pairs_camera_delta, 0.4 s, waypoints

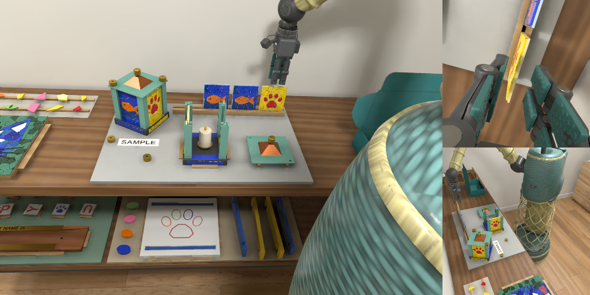R 198 -250 1090, -8 76 64, -6 -64 76, 30. Camera 1512, 7 -77 -64

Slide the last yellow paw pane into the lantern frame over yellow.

position x=+4 y=+35 z=+30 rotation rx=+0.3 ry=-0.1 rz=-0.4
